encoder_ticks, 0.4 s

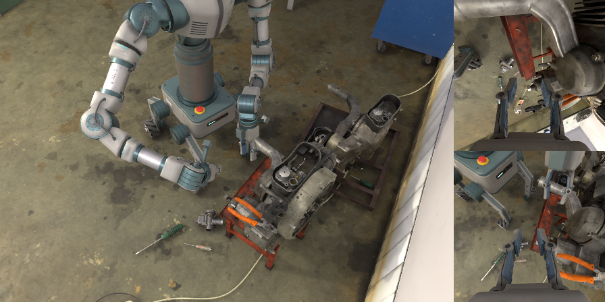R joints 61 54 -58 91 -74 81 -105, 457 -228 524, -34 59 -73, 80 60 11, 29. L joints 32 3 -49 103 2 -88 142, 447 -54 447, 31 -17 -94, 95 5 30, 46. Torso joints 101. Base. Camera 1030 -596 1575, -47 35 -81, 60 80 0
2747,2659,1383,3081,1202,2971,850,29,2415,2079,1487,3217,2076,1044,3666,46,101,0,0,2048

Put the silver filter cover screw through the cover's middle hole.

2746,2658,1382,3080,1202,2971,849,29,2400,2016,1569,3047,2080,1067,3778,25,101,0,0,2048
